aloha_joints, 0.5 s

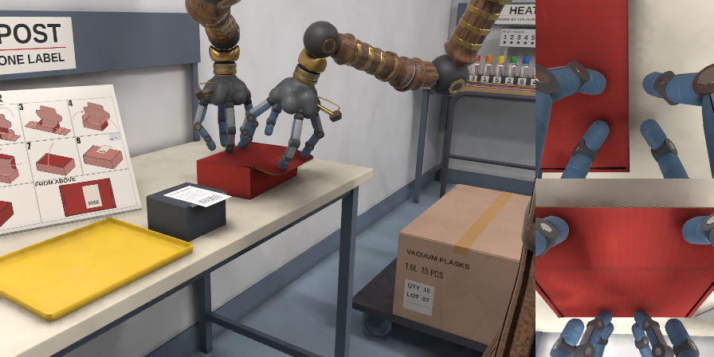R joints 46 31 -97 116 12 -96 12, 580 -16 960, 40 2 -92, 61 74 28, 145, tips 0 -82 179, 82 1 179, 0 82 179, -83 0 179. L joints 15 68 -97 70 72 -77 -75, 732 -11 946, -1 0 -100, 69 73 -1, 58, tips 0 38 179, 39 0 179, -1 -39 179, -38 0 179. Torso joints 532. Base. Camera -103 1083 1264, 52 -80 -29, -84 -54 0
[0.265, 1.190, -1.693, 1.228, 1.249, -1.339, -1.304, 0.29, 0.000, 0.038, 0.179, 0.039, 0.000, 0.179, -0.001, -0.039, 0.179, -0.038, 0.000, 0.179, 0.804, 0.539, -1.700, 2.024, 0.204, -1.673, 0.201, 0.74, 0.000, -0.082, 0.179, 0.082, 0.001, 0.179, 0.000, 0.082, 0.179, -0.083, 0.000, 0.179, 0.532, 0.000, 0.000, 0.000]

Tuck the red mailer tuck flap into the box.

[0.264, 1.184, -1.702, 1.227, 1.234, -1.328, -1.296, 0.32, 0.000, 0.038, 0.178, 0.042, 0.001, 0.180, -0.002, -0.043, 0.182, -0.039, 0.000, 0.179, 0.914, 0.532, -1.873, 2.011, 0.043, -1.523, 0.254, 0.75, 0.000, -0.084, 0.179, 0.083, -0.001, 0.179, 0.000, 0.082, 0.179, -0.083, 0.000, 0.179, 0.532, 0.000, 0.000, 0.000]
